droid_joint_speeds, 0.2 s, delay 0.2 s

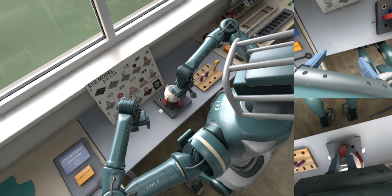R joints 99 15 -100 114 -84 79 -84, 332 4 127, -1 0 -100, -1 100 0, 21. L joints 114 81 -98 130 -77 99 22, 319 316 213, 0 0 -100, -48 -88 0, 100. Torso joints 346. Base. Camera 15 417 970, 45 -27 -85, -63 -77 -9

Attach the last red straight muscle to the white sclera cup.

[-0.01, -0.01, -0.01, 0.00, -0.02, -0.01, 0.01, 0.91, 0.00, 0.00, 0.00, 0.00, 0.00, 0.00, 0.00, 0.09, 0.000, 0.000, 0.000, 0.00]
